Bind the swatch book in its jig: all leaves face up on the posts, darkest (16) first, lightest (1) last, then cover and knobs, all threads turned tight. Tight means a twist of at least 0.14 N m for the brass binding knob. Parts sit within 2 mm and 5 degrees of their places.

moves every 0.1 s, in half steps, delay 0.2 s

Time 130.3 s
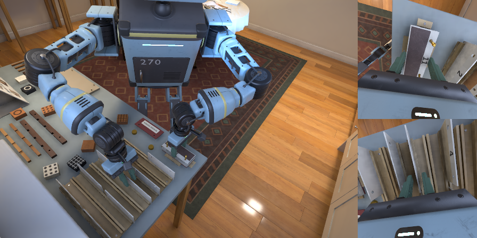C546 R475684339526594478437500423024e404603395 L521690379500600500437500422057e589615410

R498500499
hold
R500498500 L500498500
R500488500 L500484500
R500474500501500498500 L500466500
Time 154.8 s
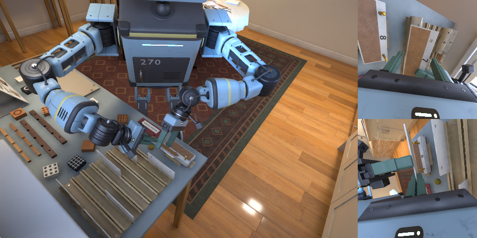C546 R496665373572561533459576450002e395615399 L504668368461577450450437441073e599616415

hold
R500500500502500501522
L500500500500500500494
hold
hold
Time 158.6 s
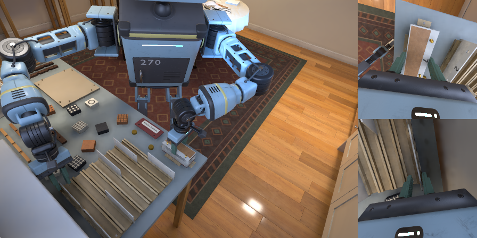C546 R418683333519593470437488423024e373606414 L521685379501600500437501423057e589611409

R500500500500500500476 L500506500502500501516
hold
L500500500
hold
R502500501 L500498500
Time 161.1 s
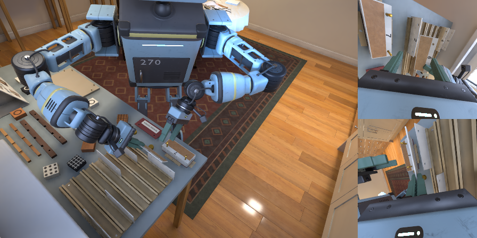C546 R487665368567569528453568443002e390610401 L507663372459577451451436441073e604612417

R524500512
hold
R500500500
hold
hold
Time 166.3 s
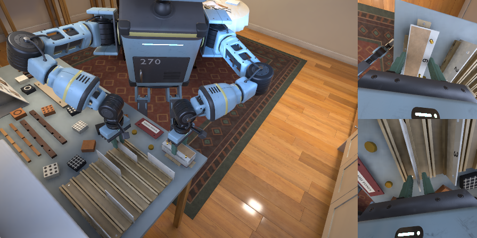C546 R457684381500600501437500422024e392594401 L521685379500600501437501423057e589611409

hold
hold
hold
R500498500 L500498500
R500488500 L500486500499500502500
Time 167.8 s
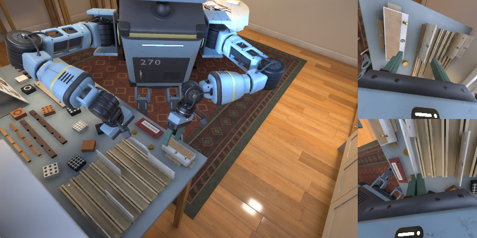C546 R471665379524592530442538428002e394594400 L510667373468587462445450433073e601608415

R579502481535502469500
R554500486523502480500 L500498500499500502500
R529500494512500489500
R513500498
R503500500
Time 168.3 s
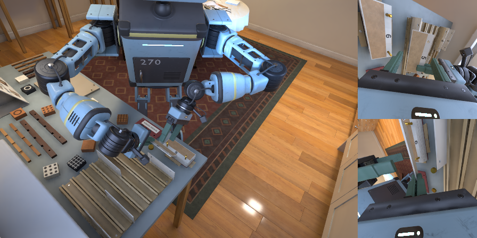C546 R494665374548566558458575449002e411611392 L507663372459577451451436441073e604611417

hold
hold
hold
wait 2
L494508495
L491516489498500499500
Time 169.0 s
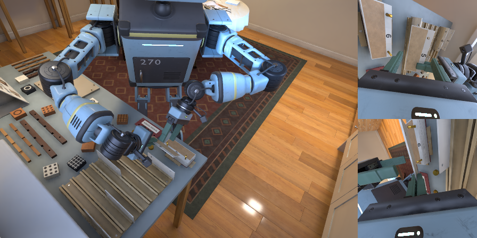C546 R495665374549565559459576450002e413612392 L507663372459577450451436441073e604611417

L486524485500498497500
L486526485500498497500
L491520489
L495512493498500499480
hold
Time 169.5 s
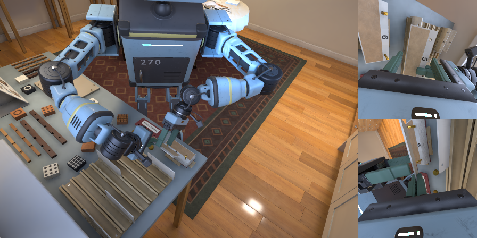C546 R495665374549565559459576450002e413612392 L504668369461577450451436441073e600614415

hold
hold
R500500500500500500522
L500500500500500500494
hold
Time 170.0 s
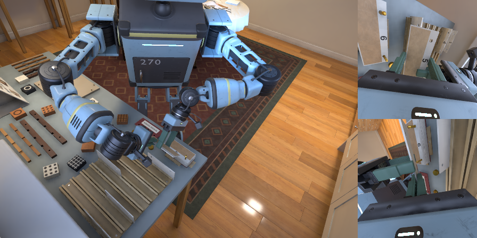C546 R495665374549565559459576450002e413612392 L504669368461577449450436441057e599615414

hold
R498500499 L502500501503500500500
R492492491 L507504504507500495500
R484486478499502502500 L516508509515500489500
R470486455488504505500 L530516518527500478500
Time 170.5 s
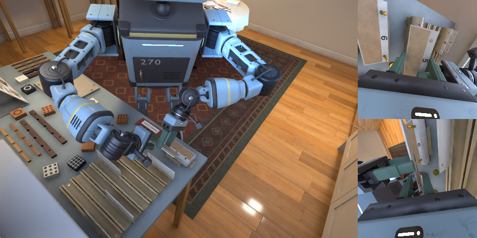C546 R495665373549565559459576450024e413612392 L504669368461578451450437440057e599615414

R453496435474504509500 L542522525536498470500
R443510416460506513500 L546522529543500466500
R438524404452508516500 L549522532547500464500
R434528399446510520500e478468507 L546522529544500467500
R436530400445510518500e479468506 L537522524536500473500
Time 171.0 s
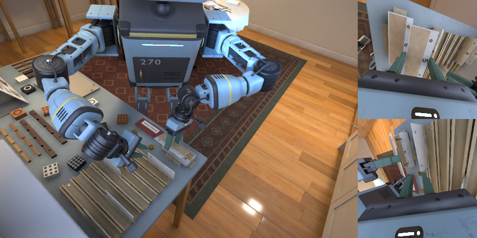C546 R482665354544582536450556434024e409606393 L516674375486597482438477425057e594607411

R434528399443510520500e478476507 L524522515523500483500
R438526404446508520500 L512520508511500491500
R446518416453508515500 L506512502
R458514435464506511500 L502506501
R474510462478504507500
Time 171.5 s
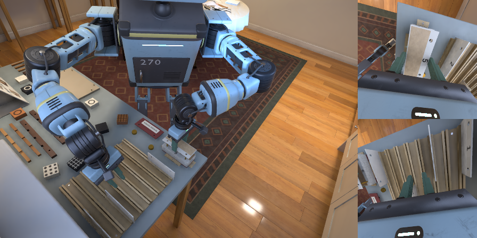C546 R466671330531595492439514422024e405601394 L521679379500600501436500423057e590607409

R490504484489502504500
R497502495
hold
hold
hold
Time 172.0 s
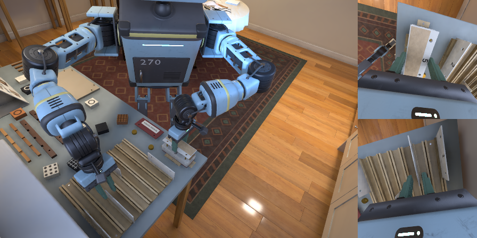C546 R461673323526594478436500423024e403601395 L521680379500600500437500423057e590608409

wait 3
R502508501 L500502500
R503518503 L500504500
R503534503 L500508500
R502544501 L500510500498500499500
R500540500500498500500 L500518500
R500528500 L500524500
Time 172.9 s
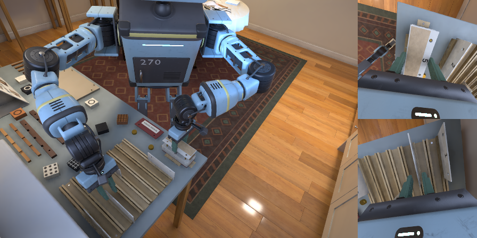C546 R462677323526594478436500423024e404603395 L521680379500600500437500423057e590608409

R500512500500500500500 L500524500e494506498
R500504500 L500518500
hold
R500500500500500500476 L500504500500500500516
hold
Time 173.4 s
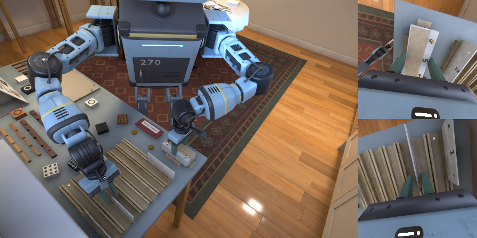C546 R462683323526594479437500422024e405606394 L521686379501600500436500423057e589610409

hold
hold
R502498501 L500496500
R502488501 L500486500
R502474501501500498500 L498472499497500503500
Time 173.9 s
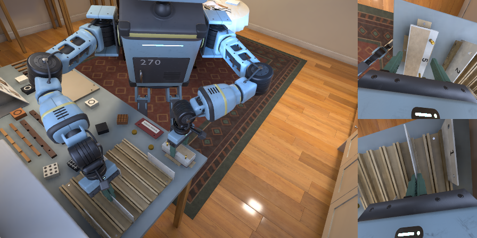C546 R462683323526594478437500422002e405606394 L521686379501600500437500423073e589610409

R503448503507500495500 L490458494489500509500
R505428507512500489500 L479448490480500517500
R513424519517500486500 L471446485468500528500
R526442538524500481500e489484506 L463450481459500536500
R544466562528500477500e488492505 L460452482456500536500
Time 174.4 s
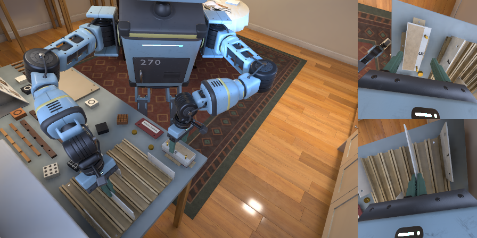C546 R463673324530594483437506423002e403602395 L519678378494599492437490423073e592607410

R557488584532500475500 L460454482457500537500
R561498595533500473500 L466462484465502531500
R564502597533500473500 L476470488473502522500
R566502599533502473500 L487482494484500513500
R566504599535502472500 L494494498493500508500
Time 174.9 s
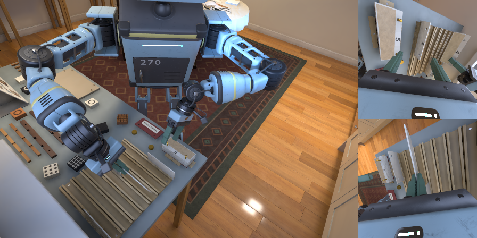C546 R475665342549587507442539429002e399602397 L509665373464583457447444436073e602609416

R562502593532500472500
R558500586529500475500 L500500500500500500500
R545500565523500480500
R527500542516500487500 L500500500
R513500519
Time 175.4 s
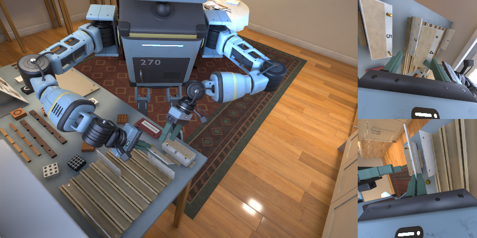C546 R492665367568567529455570445002e395612398 L507663372459577451451436441073e604611417

R503500505501500498500
hold
hold
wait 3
L497508495
L491516489500498497500
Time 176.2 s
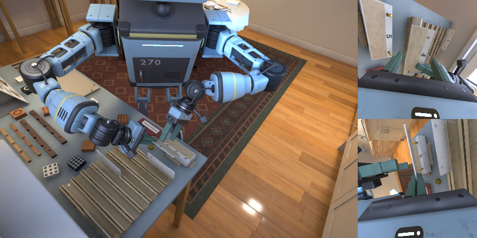C546 R496665373572560534459577451002e395615399 L507663372459577451451436441073e604611417

L486524485e479506487
R500500500 L486526483
L492520488
L497512495500500500480
L498504499
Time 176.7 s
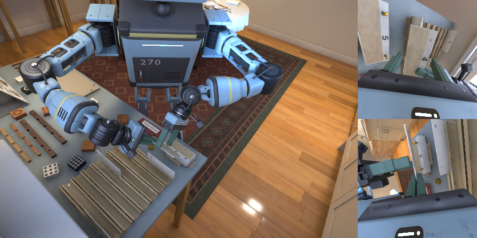C546 R496665373572560534459577451002e395615399 L504668368460577450451436441073e600613415

hold
hold
R500500500500500500522
L500500500500498500494
hold
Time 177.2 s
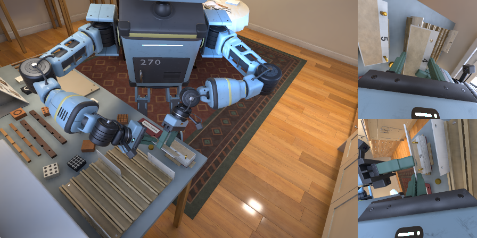C546 R496665373572560534459577451002e395615399 L504669368460577450451436441057e599614414

hold
R498500499 L502500501501500498500
R490494497 L507504504505502494500
R475488492497500503500e488482505 L516508509513500488500
R451488487491498511500e475466510 L528516516527500478500
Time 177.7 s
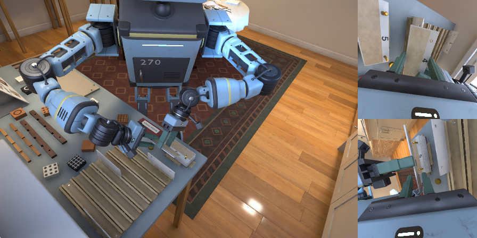C546 R495665373572560534459577451024e395615399 L504669368461578451450437440057e599614414

R428494483482498521500 L540522524537500469500
R410510485473496532500 L546524532544500467500
R401520486466494539500 L548520533546500465500
R397528488465494544500 L546522529542500467500
R395528487464496545500 L537522524535500472500
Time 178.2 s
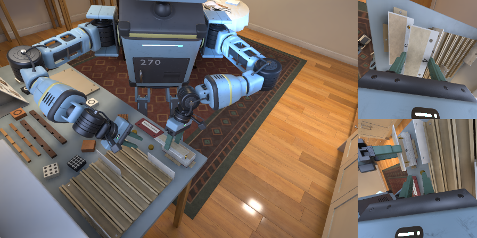C546 R478665369559577524448559438024e387606403 L514674374482596477439471426057e596607412

R397526488464496545500e471456528 L524522515521500481500
R400522488465494544500e475462526 L513520509512500489500
R421516490473496535500e479476521 L505512504
R444514491481498526500e490486512 L502508501
R470508495488498514500
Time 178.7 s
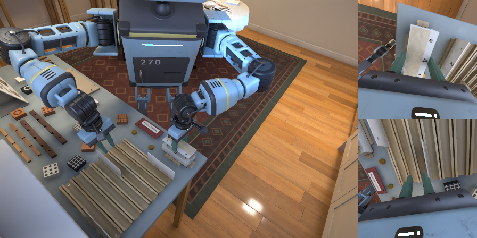C546 R450671366522597496436511424024e378595410 L521679379501600500437501423057e589606409

hold
R499502502
hold
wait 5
R498508499
R497518497 L500502500
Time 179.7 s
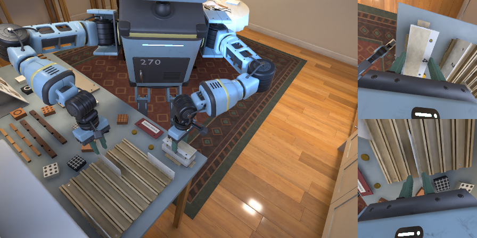C546 R444673365514598489436500423024e376593412 L521680379501600500437501423057e589607409

R497532497499498502500 L498506499
R498542499 L498510499
R498538499 L500518500
R500528500 L500522500
R500516500 L500518500
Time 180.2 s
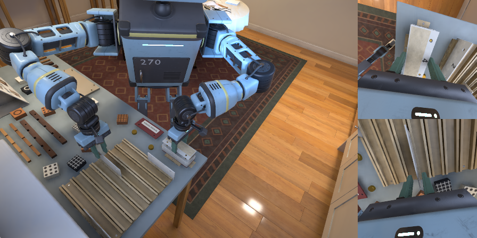C546 R444680365513598489437500422024e377596411 L521681379500600500437501423057e589607409

R500506500500500500476 L500514500500498500516
hold
hold
hold
R500498500 L500498500
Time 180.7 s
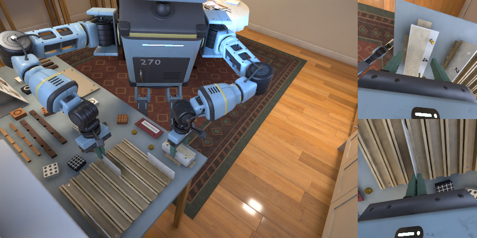C546 R444683365513598489437500422003e378598410 L521685379501600500437501422073e589610409

R500488500 L498486499499500502500
R500472500501500498500 L496472499496500505500
R502448501507500495500 L488458495487500512500e518474507
R507428504513500490500 L479450490476502519500
R523428507519500484500 L469448484465502528500
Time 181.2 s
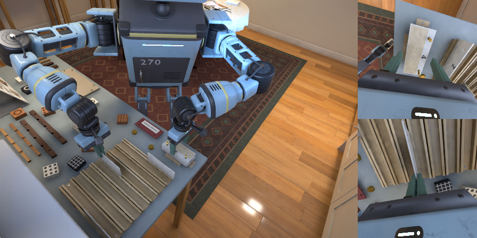C546 R444679365514598490437501423002e377597411 L520681379498600498437497422073e590609409

R542442510525500480500e515488489 L463452481459500536500
R573466513531500476500e532500472 L460452479455500537500
R598488515535500472500e547520458 L463454481457502534500
R609502517536500470500e557534452 L469460484467502529500
R613504516536502470500e560542454 L478472489476500522500
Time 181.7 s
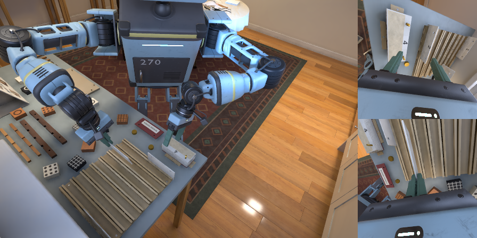C546 R456664368531594512440529426002e379593410 L511668374470588463444453432073e600606414

R615504517537502469500e561548460 L488486495487500512500
R609506517536502470500 L496498499
R596502514531502474500
R575502511524502478500
R547500506515500486500
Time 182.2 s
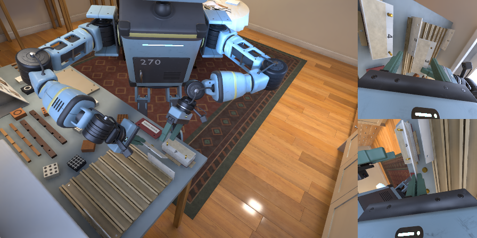C546 R487665372555573541452567443002e396605398 L507662372459577451451436441073e604609417

R521500503507500492500
R507500501
R500502500
hold
hold
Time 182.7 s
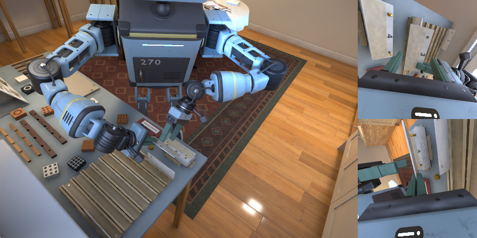C546 R496665373562563547459577450002e403612395 L507663372459577451451436441073e604609417

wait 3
L497508495498500499500
L492518491
L488528487498498499500
L487530484
L491522489
L497510495501500498480
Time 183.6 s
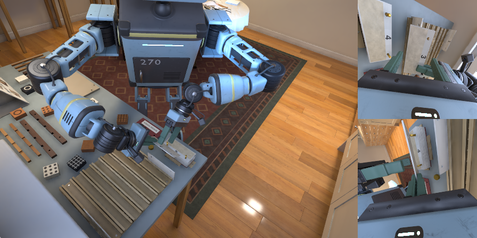C546 R496665373561563547459576450002e403612395 L506666370460577450451436441073e601612415

L498504499
hold
hold
R500500500500500500522
L500500500500500500494
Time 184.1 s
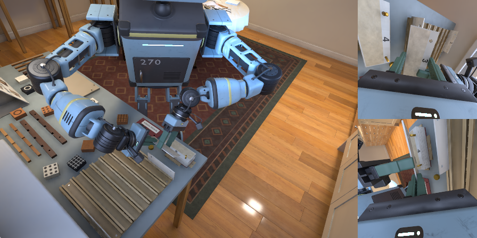C546 R495665373561563547459576450002e403612395 L504669368461577450451437440057e599613414

hold
hold
R498498499
R492492493 L506504505505500494500
R486486488497500500500 L515508510513500488500
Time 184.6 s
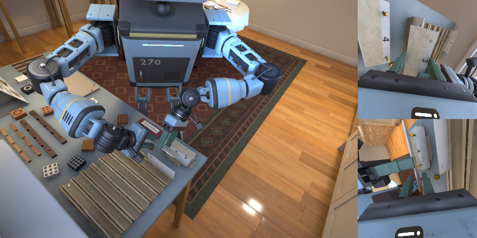C546 R495665373561563547459576450024e403612395 L504669368461577450451437440057e599613414

R483486483486504504500 L528516516527500478500
R484494478475506508500 L541520522538500472500
R494508479460508510500 L546520529543500466500
R504522483449510514500e482450508 L549520532545500463500
R509526487444512516500 L545520528542500467500
